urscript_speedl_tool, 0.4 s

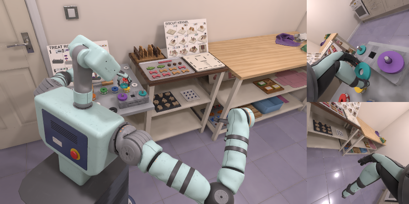R 396 675 600, 0 100 0, 53 0 85, 81, tips 13 -10 103, 18 89 104, 3 90 105. L -138 832 1121, 0 100 -1, -99 0 -13, 51, tips 13 -7 105, 20 -71 105, 5 -71 105. Base. Camera 942, 5 65 75, 100 -8 0

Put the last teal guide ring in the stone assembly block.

speedl(in_tool([-0.001, 0.000, 0.000, 0.00, 0.00, 0.00]), a=5) # right
rq_move(0) # right
set_thumb([0.000, 0.000, 0.000]) # right
set_index([0.000, 0.000, 0.000]) # right
set_middle([0.000, 0.000, 0.000]) # right
speedl(in_tool([-0.009, -0.217, 0.005, 0.00, -0.01, -0.34]), a=5) # left
rq_move(141) # left
set_thumb([0.000, 0.000, 0.000]) # left
set_index([0.000, 0.000, 0.000]) # left
set_middle([0.000, 0.000, 0.000]) # left
set_base([0.000, 0.000, 0.000])
